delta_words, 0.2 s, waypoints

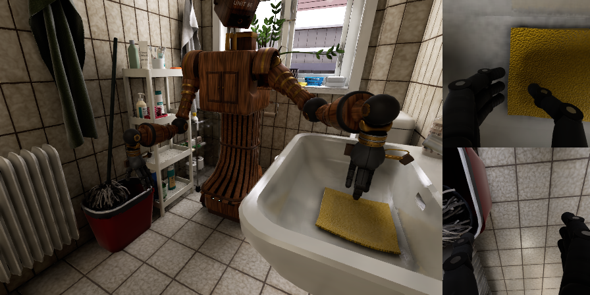R -408 529 951, 0 100 0, 88 0 -48, 126, tips 0 -75 145, 23 74 147, 0 74 147, -23 74 147. L 395 325 548, 2 100 7, -52 7 -85, 34, tips 0 27 145, 23 -25 146, 0 -25 146, -23 -25 146. Camera 1011, 0 34 94, 100 -1 0

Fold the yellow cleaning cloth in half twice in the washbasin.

R right 0 L down 21 tipaway 1 tipleft 1 open 1t500500500i500499500m500499500r500499500
